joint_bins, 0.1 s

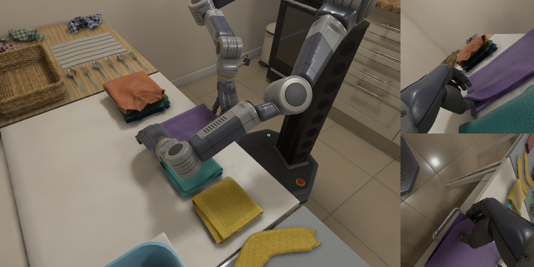R joints -6 64 -88 79 56 -66 -30, 398 143 807, 41 -24 -88, -29 88 -38, 27, tips 15 26 124, 21 68 125, 4 68 125, -13 68 122, -27 70 109. L joints 28 60 -51 17 112 -79 -108, 633 214 808, 17 -43 -89, -24 85 -46, 27, tips 15 -26 125, 21 -68 126, 4 -68 125, -13 -68 121, -27 -70 109. Torso joints 560. Base. Camera 651 783 1415, -20 -67 -71, -96 28 0

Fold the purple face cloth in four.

128 128 128 128 128 128 128 71 128 128 128 128 128 128 128 128 128 128 128 128 128 128 128 128 128 128 129 128 128 129 72 128 128 128 128 129 128 128 128 128 128 128 128 128 128 128 128 128 128 128
